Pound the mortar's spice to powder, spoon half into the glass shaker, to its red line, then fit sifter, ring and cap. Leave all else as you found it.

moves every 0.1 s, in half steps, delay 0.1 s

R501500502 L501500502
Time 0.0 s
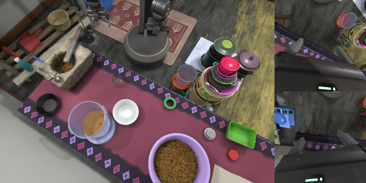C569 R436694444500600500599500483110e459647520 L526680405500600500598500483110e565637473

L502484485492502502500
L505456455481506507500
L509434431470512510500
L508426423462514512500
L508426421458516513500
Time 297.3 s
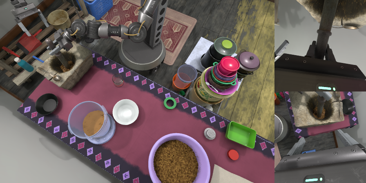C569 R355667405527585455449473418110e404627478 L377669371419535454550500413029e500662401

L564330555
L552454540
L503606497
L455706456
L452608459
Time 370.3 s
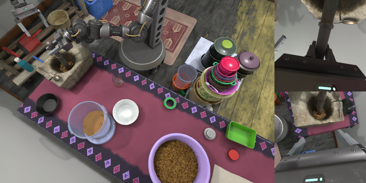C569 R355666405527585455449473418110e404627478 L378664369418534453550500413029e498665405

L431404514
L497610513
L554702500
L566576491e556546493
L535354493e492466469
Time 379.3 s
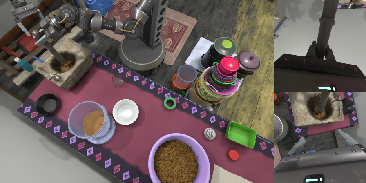C569 R355666406527585455449473418110e404627478 L373652370418534454549501413029e493658401

L519320509e464448472
L503324510e454444475
L506414513
L508486506
hold
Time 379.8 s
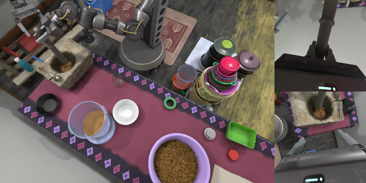C569 R355667406527585455449473418110e404627478 L377641370419536454549500413029e493656399

hold
L504488507
L503486512498500501490
L495492549
L481504600500500500500
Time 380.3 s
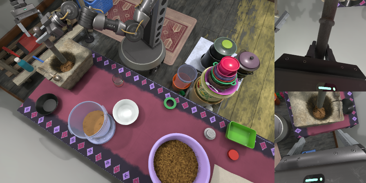C569 R355667405527585455449473418110e404627478 L377640369418534454549500413029e494655398

L483594583
L499706513e538550525
L515636455e539530500
L509412462e483470482
L500312485508500500490e449442480
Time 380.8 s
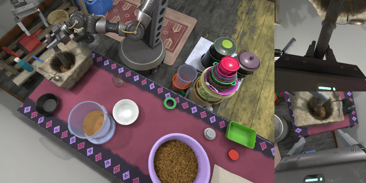C569 R355666406527585455449473418110e404627478 L375664377418533452549497413031e498661401

L498362501503500503490
L505562497501500498490
L509718471502498499490
L530676473501498498500
L552476507e529508486
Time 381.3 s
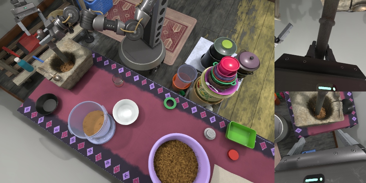C569 R355666406527585455449472418110e404627478 L374658373418534454549501413029e496659400

L560330546e501476473
L558324553e492476479
L555416550
L519582516
L476702471
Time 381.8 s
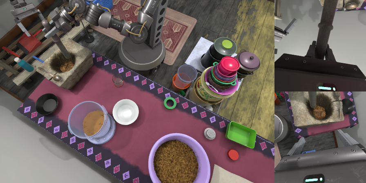C569 R355666406527585455449473418110e404627478 L386642379419535454549500413029e500659397

L462642460
L475412484e452462492
L490294509e433438483
L499336513e448452491
L495534503e494502508
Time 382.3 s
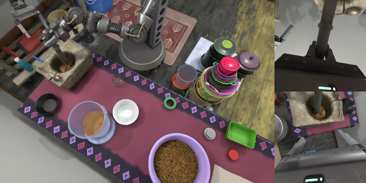C569 R354667405527585455449473418110e404627478 L380645374418535454550500413029e498657396

L476696481e521536523
L491698465e527538517
L532504466e524500481
L570320475e512466453
L582310474e512470461
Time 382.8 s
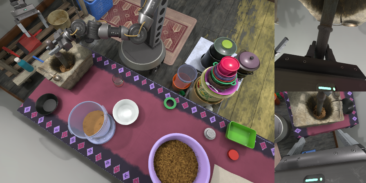C569 R354667405527585455449473418110e404627478 L378665370418535454549500413029e501661398

L569418477e524496481
L517588495
L463698510
L452640521
L475418521
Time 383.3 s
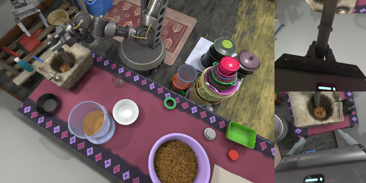C569 R355666405527585455449473418110e404627478 L386659366418534454549502413029e507662395

L500294516e437436480
L509326516
L498518517
L471690516
L469690494
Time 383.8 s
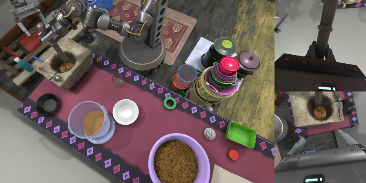C569 R356666406527585455449473418110e404627478 L383642370418535454550500413029e499656395

L490472453e479470483
L511304425e459420449
L518316421e466424451
L514490459
L498672515
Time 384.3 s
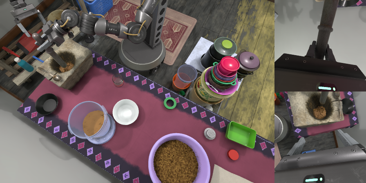C569 R355666405527585455449473418110e404627478 L379642359419535454550500413029e497651392

L496672553
L504470553
L514304523e460444475
L519312509
L514492521
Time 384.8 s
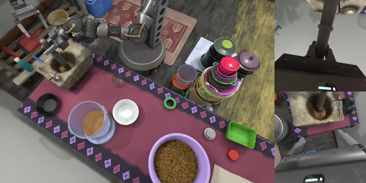C569 R354667405527585455449473418110e404627478 L378649364419535454550500413029e498656395

L501684533
L480688526
L457482495
L437308467e399396479
L434316462e402390481
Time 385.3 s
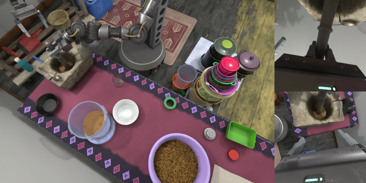C569 R355667405527585455449473418110e404627478 L376664367419536454550500413029e498659399

L469490485
L517674516
L549672528
L550476524e527516493
L529300509e482448465
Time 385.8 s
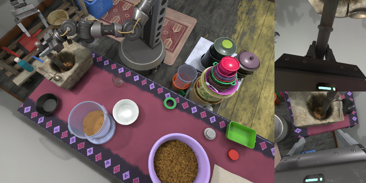C569 R355667405527585455449473418110e404627478 L370666365419535454550500413029e494657400

L518316504e472444472
L520498513e506504498
L526688518e550568526
L517690526e540566535
L479488539e467490517
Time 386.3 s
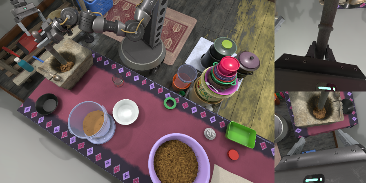C569 R355666406527585455449473418110e404627478 L375654367418534454549501413029e496656397

L443308549e402418504
L430318554e397416511
L463488539e456478522
L516676500e537556521
L556678468e565566503
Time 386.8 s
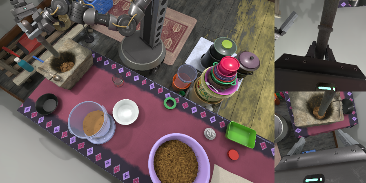C569 R355666406527585455449472418110e404627478 L365643377418534454549500413029e485650401

L550478470e529502476
L520306490e475444467
L504318501
L513494503
L527684486
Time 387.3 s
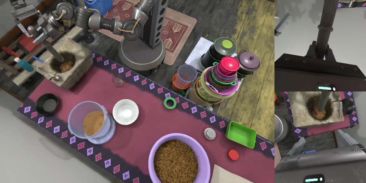C569 R355667405527585455449473418110e404627478 L372641371419535454550500413029e490651397

L539690477
L534482489e515500488
L517300508e466440468
L510312516
L509426516
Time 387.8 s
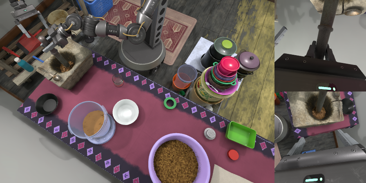C569 R355667404527585455449473418110e404627478 L376649367418535454550500413029e496655396

L505486503
hold
hold
hold
L507492573
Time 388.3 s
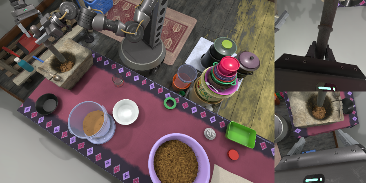C569 R355667405527585455449473418110e404627478 L377641368419535454550500413029e494653395

L508520616
L505634579
R505498509 L506708492e543548515
L506582453e521510492
L498356469e466454480
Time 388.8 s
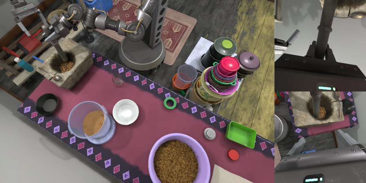C569 R355666406527585455449472418110e404627478 L377661380419534453550498413030e499659398

L493298498e446442485
L502410506e470472498
L502618491e522528511
L507726463e541556522
L534628474e544536503
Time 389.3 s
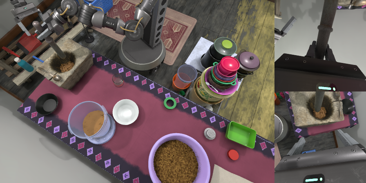C569 R355666407527585454449472418110e404627478 L375647376418534454549501413029e495654395

L556410510e524492475
L569302542e505474472
L570336543e502486485
L554462531
L504622501501500502500
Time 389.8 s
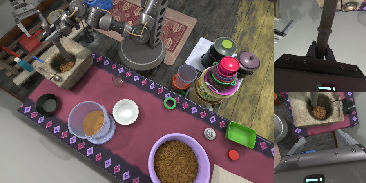C569 R355666406527585455449473418110e404627478 L387641376419535453550500413029e502656393

L461710471
L458592476
L477360498e440452491
L493282514e433436483
L502366514
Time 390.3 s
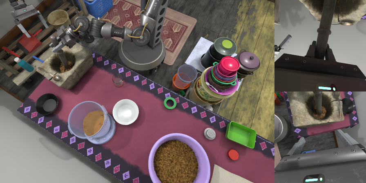C569 R354668405527585455449473418110e404627478 L382657373419535454549500413029e503658394

L489574505
L469716484
L492670469
L535452462e517484473
L567294463e508450446
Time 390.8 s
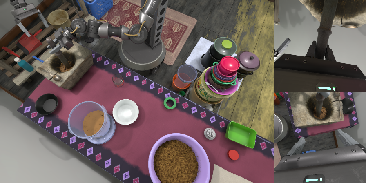C569 R355667405527585455449473418110e404627478 L378669371418534453550500413029e502659396

L574314459e511462458
L557450472e524496483
L505610497e528530511
L462708519e505548542
L459612534e476524535
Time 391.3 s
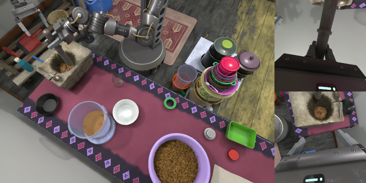C569 R355666406527585455449473418110e404627478 L389649363418534454549501413029e508656389

L481388530e446466500
L505282517e440436477
L509336518
L499536519
L472694520
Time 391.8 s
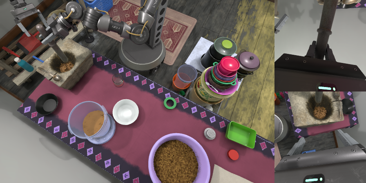C569 R355666406527585455449473418110e404627478 L384640369419535454550500413029e500653391

L471686500
L481466460e470468489
L493296427e449412456
L500310423e454416459
L504486462e488480493
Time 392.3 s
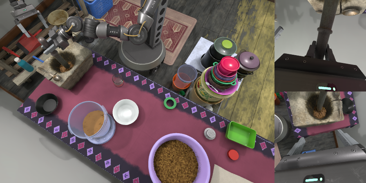C569 R354667405527585455449473418110e404627478 L377650363418534453550500413029e499652391

L503676518e519558534
L506674552e524568543
L514476552e496508509
L516304521e466444474
L522312511
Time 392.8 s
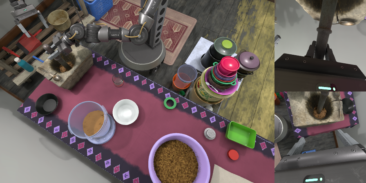C569 R354668405527585455449473418110e404627478 L377663364418536454549502413029e501657394

L518494522
L506682531
L487692528
L458488505e450474513
L431304483e396400489
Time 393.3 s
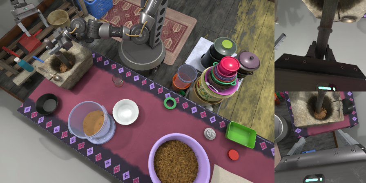C569 R355667405527585455449473418110e404627478 L379667369418535454549501413029e502659395

L426312480e395396495
L464492497e454470514
L518676512e529562530
L554678517e559580519
L555482512e531516485
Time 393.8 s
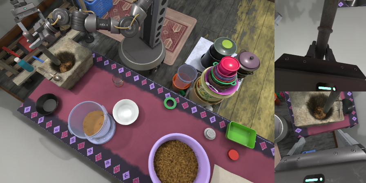C569 R355666406527585455449473418110e404627478 L367653366418534454549501413029e490649396

L530298504e484446465
L516314506e472444474
L520500513
L528690511
L524694519
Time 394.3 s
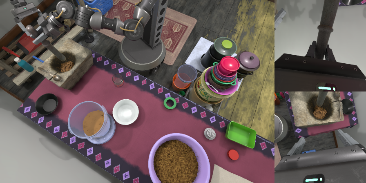C569 R355666406527585455449472418110e404627478 L374642368418534454549500413029e494649393

L489486542
L453306564e408428506
L439312572e402422512
L470488550e462480519
L515676496e536552517
